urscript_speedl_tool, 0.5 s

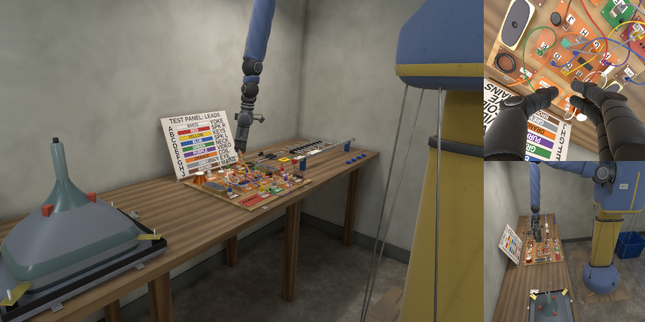R -2 346 1357, -14 99 1, -14 -1 -99, 20, tips 0 -22 177, 15 20 178, -15 21 178. Base. Camera 1232, 0 29 96, 100 0 0

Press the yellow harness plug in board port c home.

speedl(in_tool([-0.002, -0.001, 0.079, -0.03, -0.03, 0.36]), a=5)
rq_move(222)
set_thumb([0.000, 0.000, 0.000])
set_index([0.000, 0.000, 0.000])
set_middle([0.000, 0.000, 0.000])
set_base([0.000, 0.000, 0.000])
